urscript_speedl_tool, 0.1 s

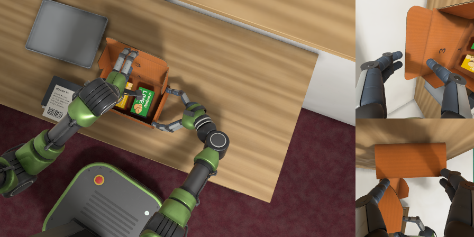R -43 1447 260, -84 44 31, -32 4 -95, 106, tips 0 -63 145, 12 60 146, -12 61 147. L -136 1249 361, 31 53 79, -19 85 -49, 50, tips 0 34 146, 12 -33 147, -12 -33 147. Base. Camera 2309, 0 99 15, 100 0 0

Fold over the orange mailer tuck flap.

speedl(in_tool([0.004, -0.005, 0.004, 0.09, 0.02, -0.05]), a=5) # right
rq_move(37) # right
set_thumb([0.000, 0.000, 0.000]) # right
set_index([0.000, 0.000, 0.000]) # right
set_middle([0.000, -0.013, -0.008]) # right
speedl(in_tool([0.005, -0.030, 0.131, -0.06, 0.05, 0.01]), a=5) # left
rq_move(154) # left
set_thumb([0.000, 0.000, 0.000]) # left
set_index([0.000, 0.000, 0.000]) # left
set_middle([0.000, 0.000, 0.000]) # left
set_base([0.000, 0.000, 0.00])
